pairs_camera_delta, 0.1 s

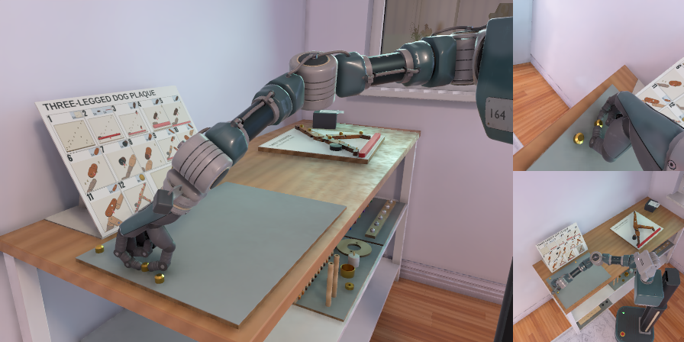R -189 171 657, 0 95 30, -98 -7 21, 3, tips 18 33 106, 18 59 108, 6 44 71, -10 40 63, -21 39 56. Base. Camera 368, 0 -95 -31

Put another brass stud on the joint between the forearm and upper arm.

position x=+0 y=-5 z=-1 grip=-3 thumb thumb_x=+0 thumb_y=+2 thumb_z=-1 index index_x=+0 index_y=-4 index_z=-1 middle middle_x=+0 middle_y=+0 middle_z=-2 ring ring_x=+0 ring_y=+0 ring_z=-2 little little_x=+0 little_y=+1 little_z=-2 | base forward=+0 left=+0 turn_left=+0.0
